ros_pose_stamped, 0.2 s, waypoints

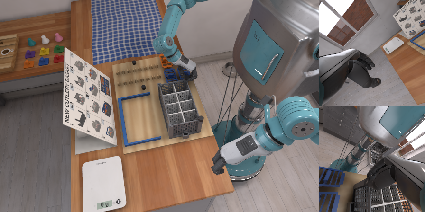R 364 -135 130, 0 0 -100, -79 61 1, 11, tips 17 33 124, 21 57 124, 4 61 124. L 479 390 393, 0 0 -100, -100 1 0, 40, tips 15 -19 124, 21 -74 125, 4 -74 125. Base. Camera 706 564 1027, -15 -54 -83, -94 34 -5
right_pose: {position: {x: 0.3636, y: -0.1353, z: 0.1295}, orientation: {x: 0.441, y: -0.898, z: -0.003, w: 0.001}}
right_gripper: {position: 0.0110}
right_thumb: {thumb_x: 0.0171, thumb_y: 0.0326, thumb_z: 0.1244}
right_index: {index_x: 0.0213, index_y: 0.0566, index_z: 0.1244}
right_middle: {middle_x: 0.0044, middle_y: 0.0606, middle_z: 0.1244}
left_pose: {position: {x: 0.4794, y: 0.3901, z: 0.3928}, orientation: {x: 0.704, y: -0.710, z: 0.001, w: 0.000}}
left_gripper: {position: 0.0400}
left_thumb: {thumb_x: 0.0148, thumb_y: -0.0191, thumb_z: 0.1242}
left_index: {index_x: 0.0210, index_y: -0.0739, index_z: 0.1252}
left_middle: {middle_x: 0.0042, middle_y: -0.0743, middle_z: 0.1254}
base: {forward: 0.0000, left: 0.0000, turn_left: 0.000}

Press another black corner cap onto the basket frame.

right_pose: {position: {x: 0.3641, y: -0.1344, z: 0.1310}, orientation: {x: 0.441, y: -0.898, z: -0.003, w: 0.001}}
right_gripper: {position: 0.0004}
right_thumb: {thumb_x: 0.0161, thumb_y: 0.0526, thumb_z: 0.1173}
right_index: {index_x: 0.0203, index_y: 0.0475, index_z: 0.1214}
right_middle: {middle_x: 0.0048, middle_y: 0.0546, middle_z: 0.1222}
left_pose: {position: {x: 0.4796, y: 0.3904, z: 0.3930}, orientation: {x: 0.704, y: -0.710, z: 0.001, w: 0.001}}
left_gripper: {position: 0.0399}
left_thumb: {thumb_x: 0.0146, thumb_y: -0.0188, thumb_z: 0.1240}
left_index: {index_x: 0.0210, index_y: -0.0741, index_z: 0.1252}
left_middle: {middle_x: 0.0043, middle_y: -0.0745, middle_z: 0.1249}
base: {forward: 0.0000, left: -0.0001, turn_left: 0.000}
